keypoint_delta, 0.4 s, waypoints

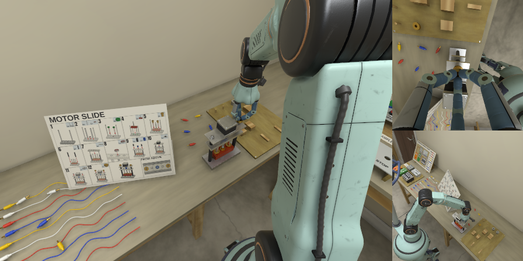R 169 490 519, 0 100 0, 17 0 -98, 6, tips 0 -10 147, 10 6 147, -9 6 147. Base. Camera 696, 0 74 67, 100 0 0

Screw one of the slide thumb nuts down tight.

R500508501499500504501500492t500496499i503501499m498500500 B500500500
